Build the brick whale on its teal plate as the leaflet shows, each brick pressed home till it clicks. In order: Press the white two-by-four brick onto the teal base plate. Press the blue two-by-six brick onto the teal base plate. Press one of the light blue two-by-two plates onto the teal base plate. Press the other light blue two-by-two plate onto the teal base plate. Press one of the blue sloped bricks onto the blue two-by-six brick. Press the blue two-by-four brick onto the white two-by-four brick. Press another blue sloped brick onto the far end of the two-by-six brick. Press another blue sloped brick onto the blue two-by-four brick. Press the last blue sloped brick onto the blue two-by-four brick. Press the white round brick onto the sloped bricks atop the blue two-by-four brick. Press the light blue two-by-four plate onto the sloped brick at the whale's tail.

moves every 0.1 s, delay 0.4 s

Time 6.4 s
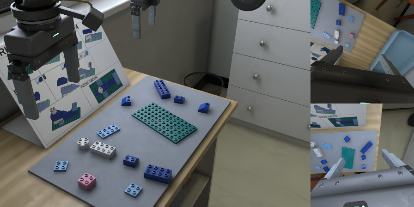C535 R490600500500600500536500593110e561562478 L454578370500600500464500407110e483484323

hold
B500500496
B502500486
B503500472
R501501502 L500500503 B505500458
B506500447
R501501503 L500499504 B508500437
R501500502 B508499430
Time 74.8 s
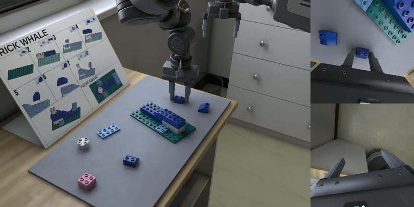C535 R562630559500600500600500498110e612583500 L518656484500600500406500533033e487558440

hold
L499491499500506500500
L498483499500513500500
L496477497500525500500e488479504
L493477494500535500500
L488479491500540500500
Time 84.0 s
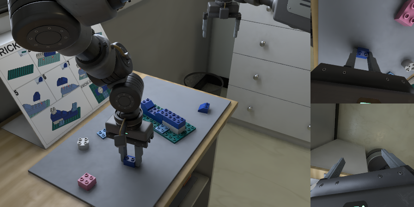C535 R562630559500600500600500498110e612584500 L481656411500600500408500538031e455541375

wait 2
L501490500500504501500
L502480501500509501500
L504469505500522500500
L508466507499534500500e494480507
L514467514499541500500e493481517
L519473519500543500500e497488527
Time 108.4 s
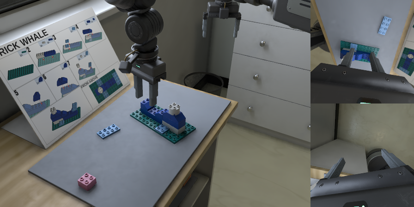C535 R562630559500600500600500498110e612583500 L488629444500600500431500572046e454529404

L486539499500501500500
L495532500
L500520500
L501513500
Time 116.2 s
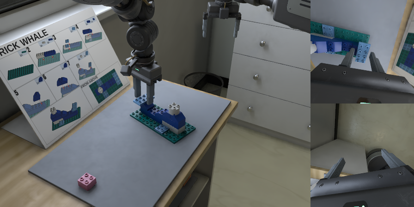C535 R562630559500600500600500498110e612584500 L488645469499600500430499572046e466540424

L508445488
L508453487
L507465489e495474496
L505479492e498479500
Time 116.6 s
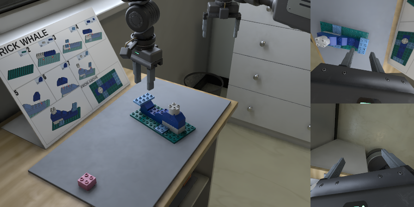C535 R562630559500600500600500498110e612584500 L489629468499600501430499572046e462532423

L503487495e499482501
L501494498
hold
L501500500
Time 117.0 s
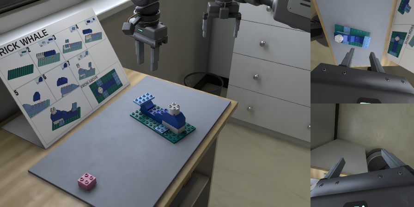C535 R562630559500600500600500498110e612583500 L492611463499600501430499572046e458519420

hold
hold
hold
hold
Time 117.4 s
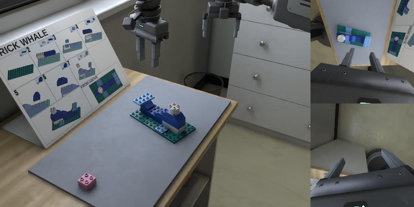C535 R562630559500600500600500498110e612583500 L492609463499600501430499571046e458515420

hold
hold
hold
hold
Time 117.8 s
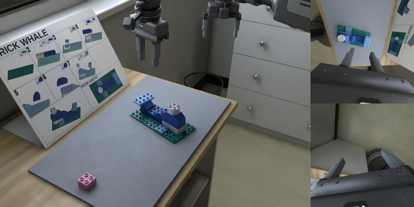C535 R562630559500600500600500498110e612583500 L492609463499600501430499571046e458515420

hold
hold
hold
hold
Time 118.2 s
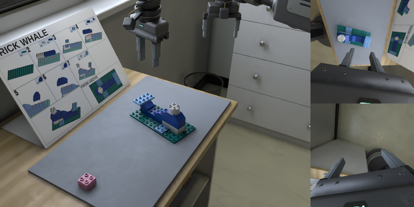C535 R562630559500600500600500498110e612583500 L492609463499600501430499571046e458515420

done
